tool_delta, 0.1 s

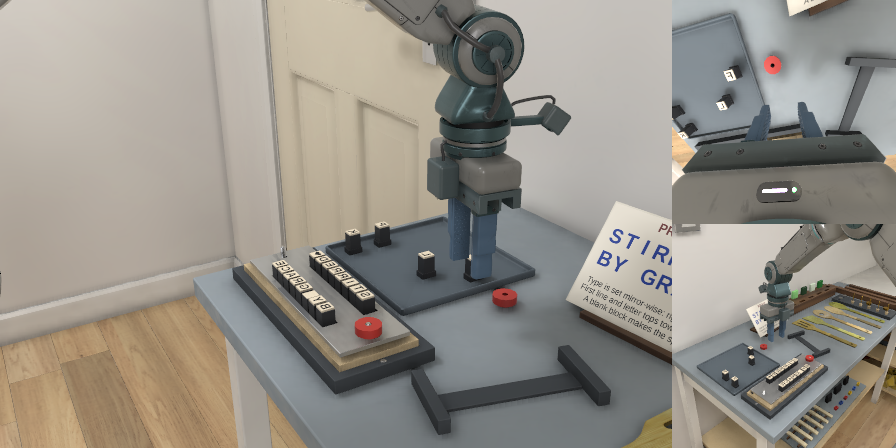R 126 363 743, -1 100 0, 33 0 -94, 38. Base. Camera 440, -2 39 92, 100 5 0

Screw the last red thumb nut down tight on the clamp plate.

R524493504500500449500 B500500500
